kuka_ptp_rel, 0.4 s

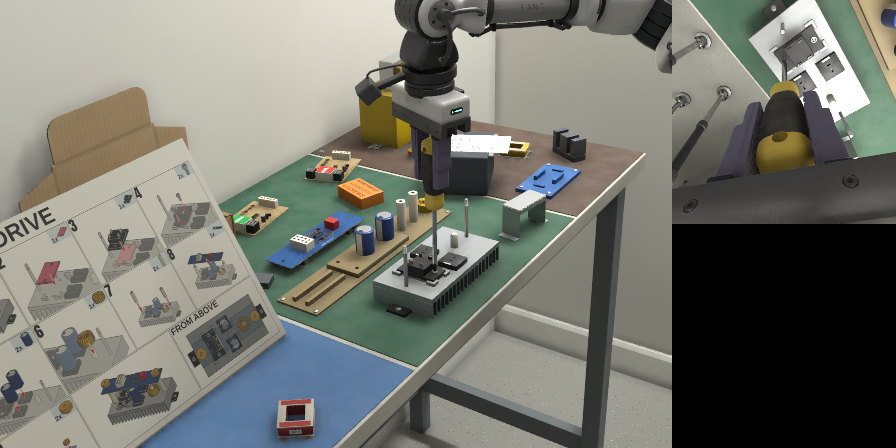R joints 30 113 -73 110 -63 96 -6, 603 214 196, 1 0 -100, 100 2 1, 31. Torso joints 615. Base. Camera -306 831 697, 79 -41 -46, -49 -87 -7

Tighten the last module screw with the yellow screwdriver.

PTP_REL {A1 -0.25, A2 -0.56, A3 0.07, A4 0.04, A5 -0.68, A6 0.48, A7 44.87}
GRIP(21.8)
SET_torso({t1 1.7})
